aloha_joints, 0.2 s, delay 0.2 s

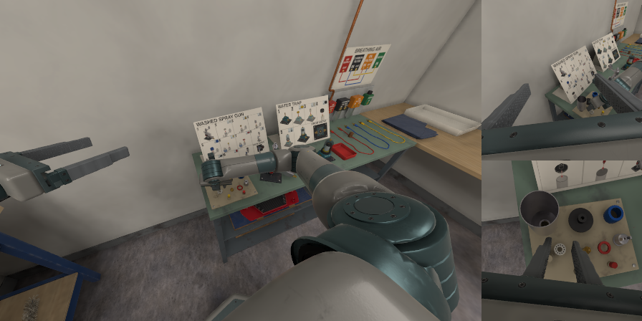R joints 52 43 -73 118 -145 100 100, 584 -263 49, 38 -25 -89, -54 -84 1, 40. L joints 46 25 -18 132 -115 77 12, 582 37 435, 50 -82 -28, -84 -53 6, 128. Torso joints 745. Camera 122 -50 687, 58 -44 -68, -60 -80 0
[0.804, 0.432, -0.314, 2.304, -2.008, 1.346, 0.210, 1.00, 0.912, 0.745, -1.271, 2.065, -2.533, 1.737, 1.738, 0.31, 0.745]

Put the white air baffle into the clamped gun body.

[0.804, 0.432, -0.314, 2.304, -2.008, 1.346, 0.210, 1.00, 0.870, 0.733, -1.292, 2.017, -2.586, 1.684, 1.738, 0.31, 0.745]
